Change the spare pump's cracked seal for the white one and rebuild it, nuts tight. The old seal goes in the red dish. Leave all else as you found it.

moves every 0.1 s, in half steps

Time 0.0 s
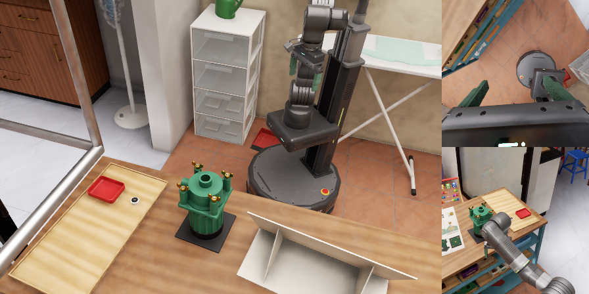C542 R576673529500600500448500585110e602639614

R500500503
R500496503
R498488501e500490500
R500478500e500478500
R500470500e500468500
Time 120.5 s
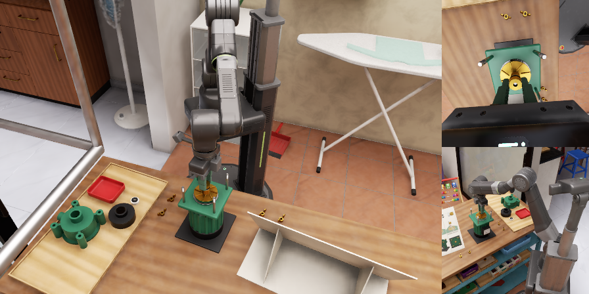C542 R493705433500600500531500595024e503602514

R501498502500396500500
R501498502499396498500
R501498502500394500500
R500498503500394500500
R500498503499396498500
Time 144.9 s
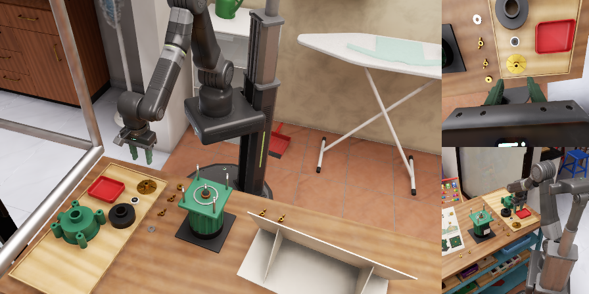C542 R437717474500600500407500538046e478596529

R527404482
R543416470
R557430459
R571452451
R579472445
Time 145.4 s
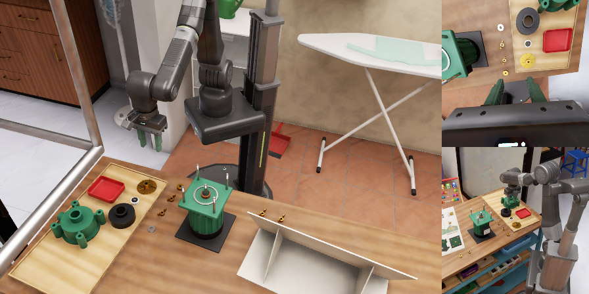C542 R450696464499600500407500538046e487592536

R583488440
R583496440
R584500442
R584500442
R584500442
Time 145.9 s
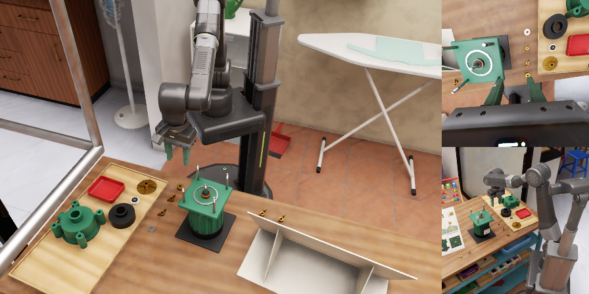C542 R474695447499600500407499538046e495595527

R581500441
R575508446
R565516453
R541524471
R517528490499500498500
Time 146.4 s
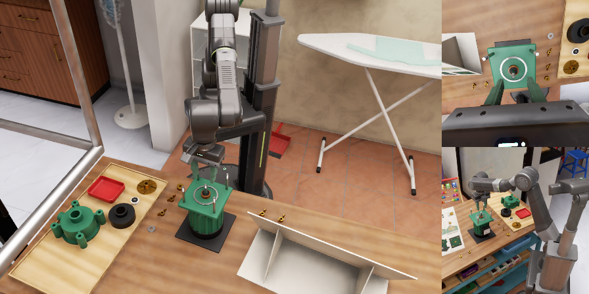C542 R492699433499600500407499538046e502601517

R503518500
hold
hold
hold
R498518501
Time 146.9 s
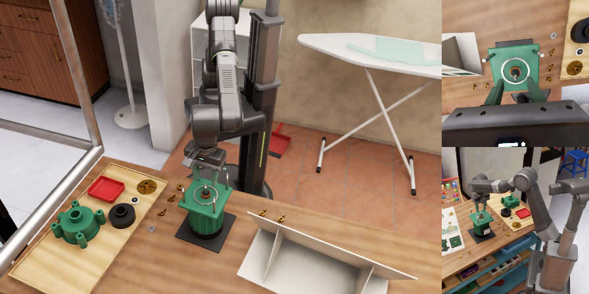C542 R493701433500600500407500538046e503601516

R498538501
R501548502
R501548502
R500542503
R498530501
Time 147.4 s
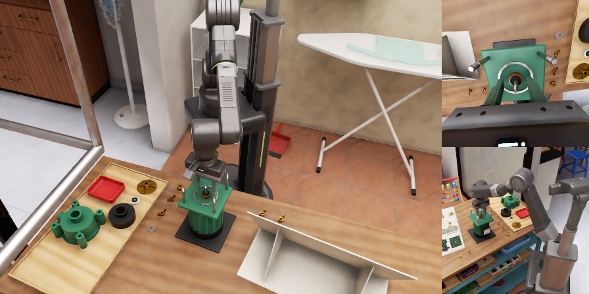C542 R493713433500600500407500538046e503605511

R498514501
R500504503
hold
R500498503500500500460
R500498503500500500460
R498498501500500500460
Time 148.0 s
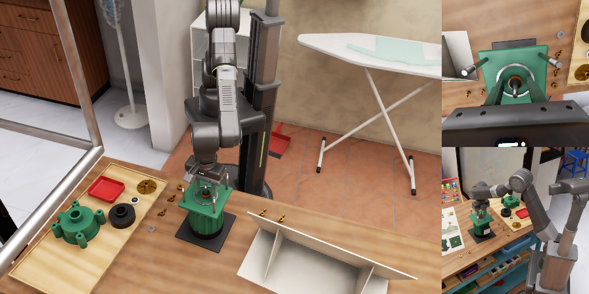C542 R493715433500600500407500538046e503605510

hold
hold
R500500503500500500471
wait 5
R501482502
R501464502
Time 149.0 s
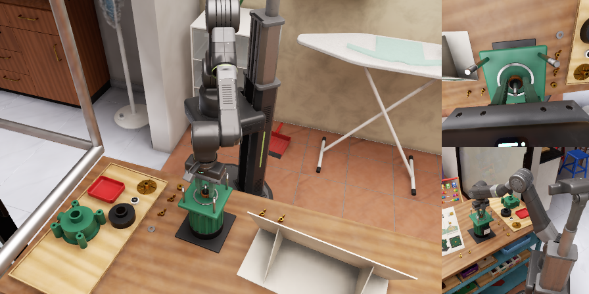C542 R493713433500600500407500538029e503605510

R500454503
R500452503
R500450503
R495448504
R476446511
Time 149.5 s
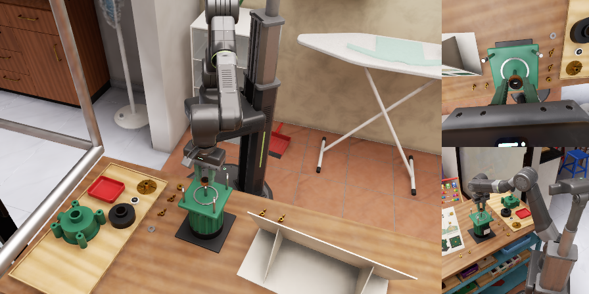C542 R492699433500600500407500538029e502601516

R450450520
R426468531
R411488537
R403498538
R402500539
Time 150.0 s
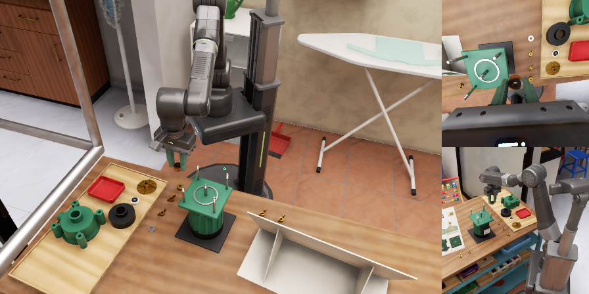C542 R469694442501600500407500538029e494597523

R403500541
R403498541
R403498541
R403498541
R403498541
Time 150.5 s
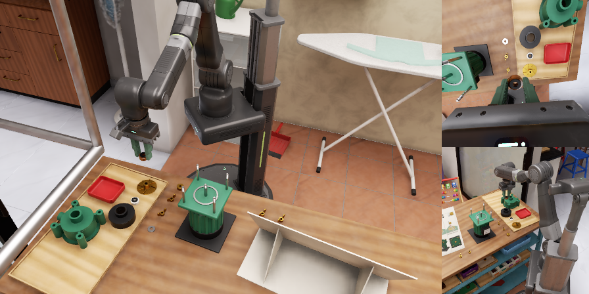C542 R442694453501600500407500538029e483596526

R402498539
R403500541
R405502539
R406514538
R411530537
